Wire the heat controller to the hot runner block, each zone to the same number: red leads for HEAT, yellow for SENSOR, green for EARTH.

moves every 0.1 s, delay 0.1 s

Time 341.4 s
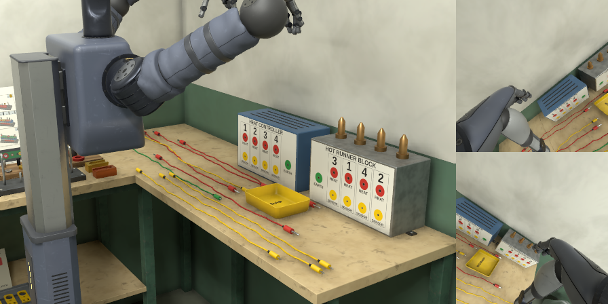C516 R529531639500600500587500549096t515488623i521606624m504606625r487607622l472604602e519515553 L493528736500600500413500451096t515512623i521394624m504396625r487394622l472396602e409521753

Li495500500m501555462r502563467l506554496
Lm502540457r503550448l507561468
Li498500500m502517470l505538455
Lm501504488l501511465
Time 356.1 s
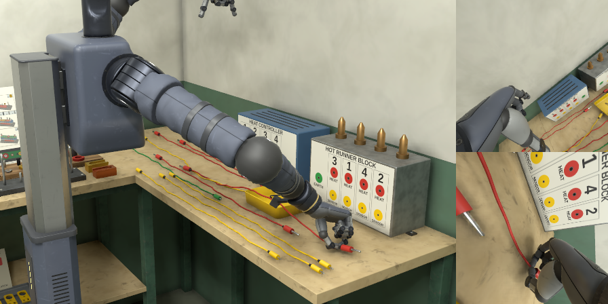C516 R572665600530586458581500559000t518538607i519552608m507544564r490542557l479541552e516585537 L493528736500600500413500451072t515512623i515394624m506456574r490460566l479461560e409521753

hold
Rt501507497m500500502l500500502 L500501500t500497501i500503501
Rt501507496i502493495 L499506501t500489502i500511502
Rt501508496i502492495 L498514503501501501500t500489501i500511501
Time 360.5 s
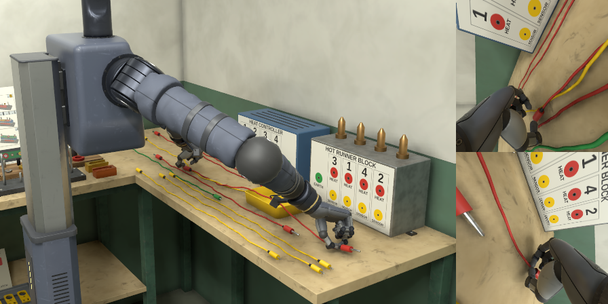C516 R572665600530586458581500559000t518538607i519552609m507544567r490541560l479540554e516585537 L463663762465586538427500431014t517474606i518433608m506457574r490460566l478461560e403575760

Rt501510494i501490493l500500499 L500506500
Rt501511494i500489493m500500499
Ri500489492r500501499
Rt501512493i501488492
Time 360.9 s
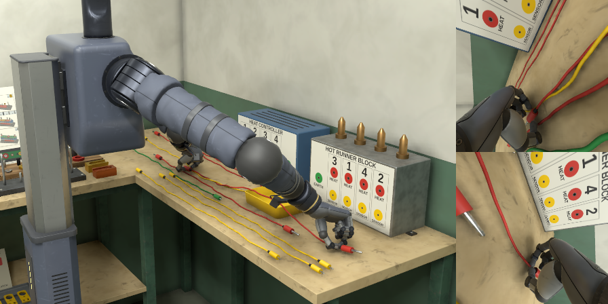C516 R572665600530586458581500559000t518538607i520552609m507544567r490541559l478540553e516585537 L463666762465586537427500432014t517474606i518433608m506457574r490460566l478461560e405576759

Rt501513493m500500499 L500500500
Rt501513492i502487491r499500499l500501499 Lt500496500i500504500
Rt501514492m500500499 Lt500495500i500505500
Rt502514491i503486490m500500499r500501499 Li500505500
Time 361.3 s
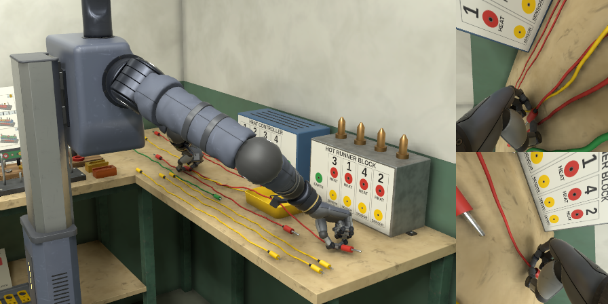C516 R572665600530586458581500559000t518538607i519552608m507544565r490542558l478541553e516585537 L463666762465586537427500431012t517472606i518435608m506457574r490460566l478461560e405577759

Rt502515491m500500498r500501499l501500499 Li501505500
Rr500501499 Li501505500
Rt502512493i503488492 Lt501498500i501506499
Rt501509495i502491494m500500501 Lt501497500i501506499
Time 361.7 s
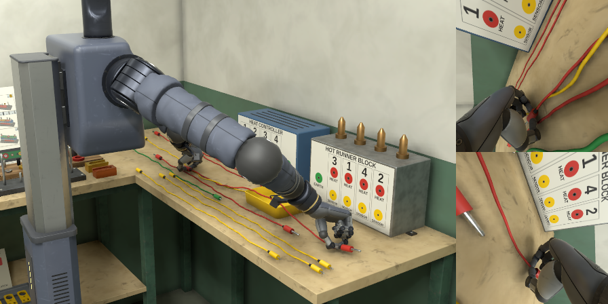C516 R572665600530586458581500559000t517538607i519552608m507544564r490543557l479541552e516585537 L463666762465586537427500431006t517469606i518440609m506457574r490460566l478461560e405576759

Rt501506497i501494496m499500502r500499501l500500501 Lt500501500i500501499
Rt501505498i501495497m499500504r500499503l500499503 Lt501496498i501505497m500500499r500500499l501500499
Lt501492496i501508495m500500497r500500497l501500497
Rm500500503r500499503 Lt501490496i502510495
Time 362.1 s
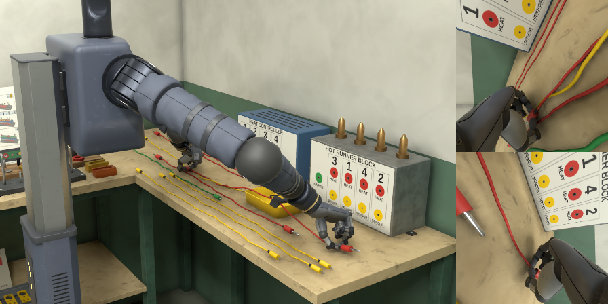C516 R572665600530586458581500559000t517538607i519552609m506544566r490542559l478541554e516585537 L463666762465586537427500431004t518468606i519441608m506457574r490460566l479461559e405576759

Lm500500497r500500497l501500497
Rm500500502l501500501 Lm500500497r500500497l501500497
Lt501490495i501511494m500500497
Lm500500497r500500497l500500498
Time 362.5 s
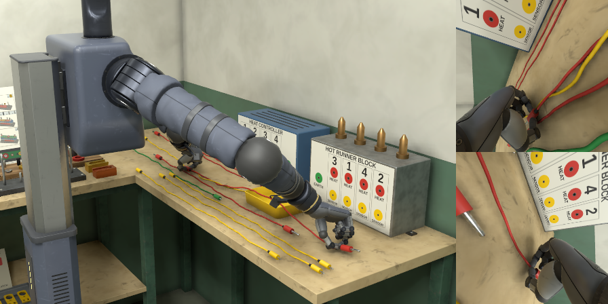C516 R572665600531586458581500559000t517538607i519552609m506544569r490541561l479540555e516585537 L463666762465586537427500431004t518467606i519441608m506456570r490460561l479461555e404576759

Lm500500497l500500498
Lm500500497r500499497
L500498500
L500496500m500500497l500499499
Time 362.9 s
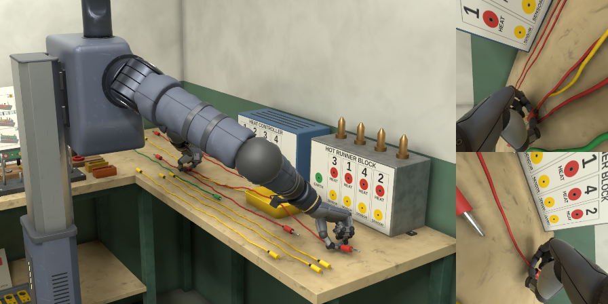C516 R572665600530586458581500559000t517538607i519552609m506544569r490541561l479540555e516585537 L463666762465586537427500432004t518467607i518441609m506456566r490460558l479461553e405576759

L503492502501503500500m500499498r499499498
L507489504500507500500
L514490507500512500500m500499499r500499499l500499499
L520492510500517500500
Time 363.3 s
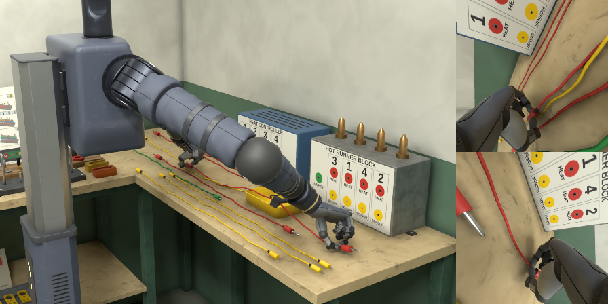C516 R572665600530586458581500559000t517538607i519552609m506544569r490541561l479540555e516585537 L467662764469586541421500439004t518467607i518441609m506455563r490459557l478460552e403574760

L521498512500519500500
L520503511500519500500r500498499l500499499
L515508508500514500500
L510510505500509499500
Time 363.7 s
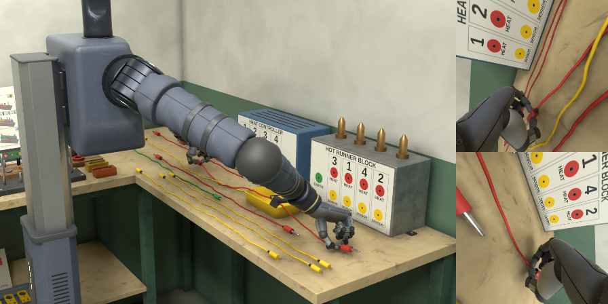C516 R572665600530586458581500559000t517538607i519552609m506544569r490541561l479540555e516585537 L475662768479585548408500460004t518467607i518441609m506455563r490457556l478458551e401572760

L505509502500505499500e504499500
L503506501e504499500
L501502501500501500500
hold
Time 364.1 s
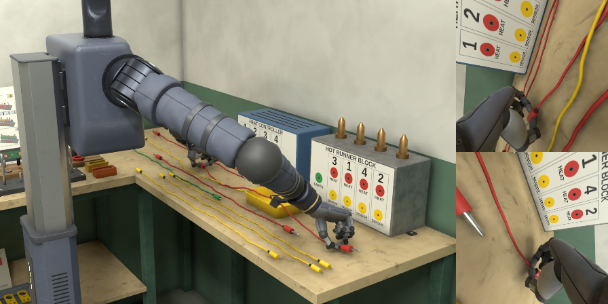C516 R572665600530586458581500559000t517538607i519552609m506544569r490541561l479540555e516585537 L477665769482585549406500466004t518467607i518441609m506455563r490456556l478458550e403573760

hold
L500500500
Rm500500501r500500501l500500501 Lt501493497i502509496
Rt500502498i500498498m500500502r500500502 Lt500497499i500503499
Rt500498499i499505499m500500502r500499503l500500502 Lt500501500i500499500
